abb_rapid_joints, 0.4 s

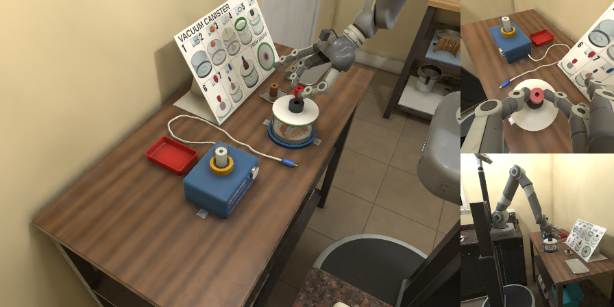R joints 25 25 -9 134 63 59 -83, 500 -54 169, 46 55 -69, 80 -60 5, 20, tips 0 -24 175, 30 98 175, 0 20 177, -30 99 175. Torso joints 856. Base. Camera 246 751 776, 35 -59 -73, -86 -51 0
MoveAbsJ [25.2,25.4,-9.1,134.4,63.1,59.3,-82.5], vmax, fine, tool0;
g_MoveTo 20.3;
Set_thumb [0.0,-23.5,174.9];
Set_index [30.3,98.2,175.3];
Set_middle [0.0,20.1,176.8];
Set_ring [-30.3,99.1,175.0];
Set_torso [856.0];
Set_base [0.0,0.0,0.0];

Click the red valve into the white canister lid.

MoveAbsJ [25.5,27.3,-8.6,134.6,65.1,58.9,-85.1], vmax, fine, tool0;
g_MoveTo 5.4;
Set_thumb [0.0,-1.1,165.2];
Set_index [30.3,98.7,175.1];
Set_middle [0.0,-12.8,161.1];
Set_ring [-30.3,99.0,175.1];
